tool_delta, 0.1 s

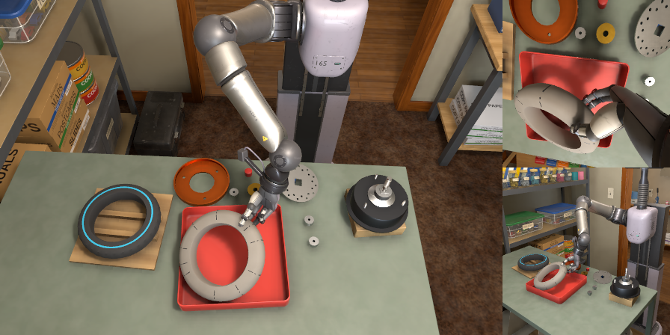R -18 864 456, -61 44 -66, 29 90 33, 34, tips 11 16 104, 21 62 105, 4 63 105, -9 36 47. Base. Camera 984, 0 81 58, 100 0 0

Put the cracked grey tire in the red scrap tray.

R500507504497500500488t499499500r500500500 B500500500
